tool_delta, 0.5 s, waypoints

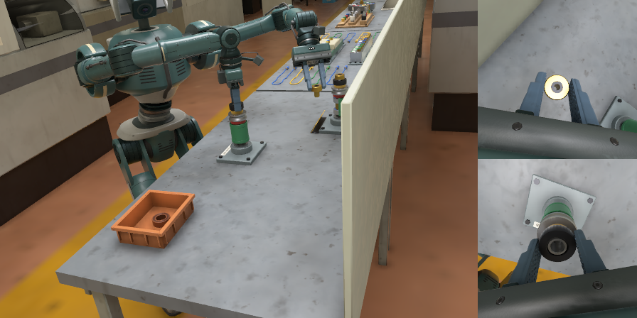R -59 444 1321, 0 100 0, 16 0 -99, 45. L 187 396 1279, 4 79 -61, -100 0 -6, 31. Base. Camera 617, -5 43 90, 99 11 0

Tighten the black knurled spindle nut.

R500500499500499628490 L500500500500500500469 B500500500
